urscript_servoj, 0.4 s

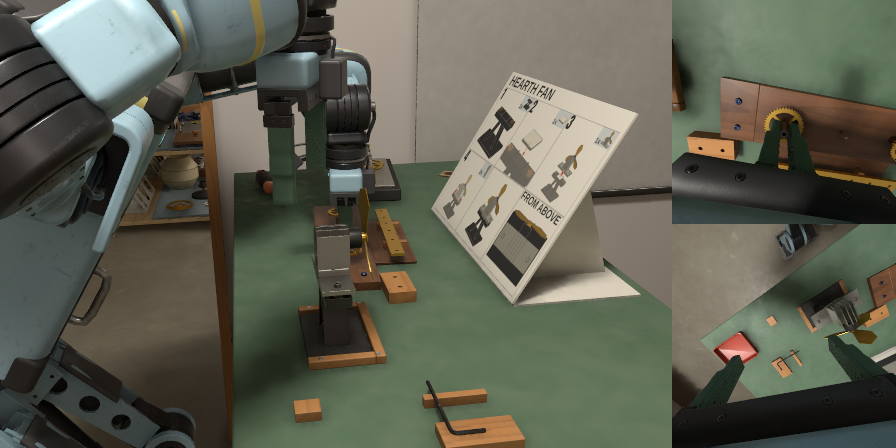R joints 5 109 61 123 -56 106 -108, 345 -342 255, 0 0 -100, 34 94 0, 110. L joints 132 14 -100 104 99 -80 82, 436 -1 48, -1 -1 -100, 11 99 -1, 11. Torso joints 336. Base. Camera 295 -996 440, 12 93 -34, 99 -13 -2
servoj([0.0945, 1.9047, 1.0716, 2.1549, -0.9717, 1.8528, -1.8792]) # right
rq_move(0) # right
servoj([2.3098, 0.2436, -1.7420, 1.8205, 1.7196, -1.3993, 1.4348]) # left
rq_move(229) # left
set_torso([0.336])
set_base([0.000, 0.000, 0.0000])

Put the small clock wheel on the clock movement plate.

servoj([0.0900, 1.9031, 1.0686, 2.1587, -0.9756, 1.8486, -1.8789]) # right
servoj([2.3619, 0.2533, -1.7078, 1.8128, 1.7829, -1.4368, 1.4157]) # left
rq_move(255) # left
set_torso([0.338])
set_base([0.000, 0.000, -0.0001])
